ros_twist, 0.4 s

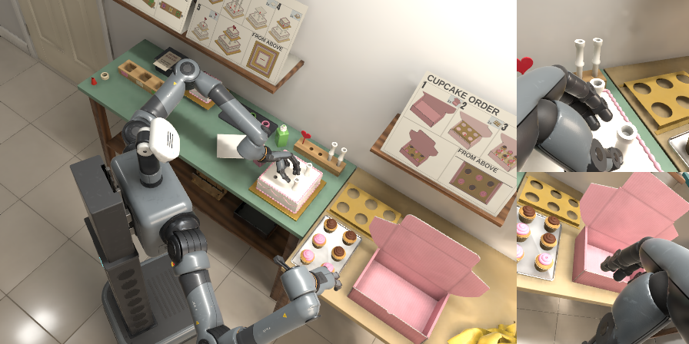R 329 -509 318, 0 0 -100, 100 0 0, 96, tips 17 -13 122, 29 106 123, 6 107 125, -18 107 121. L 578 -53 146, 21 -64 -74, -95 -30 0, 32, tips 17 -23 124, 26 -71 125, 6 -71 125, -13 -40 67. Base. Camera -193 -824 1632, 36 46 -81, 86 -50 10

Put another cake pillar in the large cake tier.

right_twist: {linear: {x: 0.000, y: 0.000, z: 0.000}, angular: {x: 0.00, y: 0.00, z: 0.00}}
right_gripper: {position: 0.096}
right_thumb: {thumb_x: 0.000, thumb_y: 0.000, thumb_z: 0.000}
right_index: {index_x: 0.000, index_y: 0.000, index_z: 0.000}
right_middle: {middle_x: 0.000, middle_y: 0.000, middle_z: 0.000}
right_ring: {ring_x: 0.000, ring_y: 0.000, ring_z: 0.000}
left_twist: {linear: {x: 0.079, y: 0.071, z: 0.041}, angular: {x: 0.01, y: 0.23, z: 0.04}}
left_gripper: {position: 0.033}
left_thumb: {thumb_x: 0.000, thumb_y: 0.000, thumb_z: 0.000}
left_index: {index_x: 0.000, index_y: 0.000, index_z: 0.000}
left_middle: {middle_x: 0.000, middle_y: 0.000, middle_z: 0.000}
left_ring: {ring_x: 0.000, ring_y: 0.000, ring_z: 0.000}
cmd_vel: {linear: {x: 0.000, y: 0.000}, angular: {z: 0.000}}
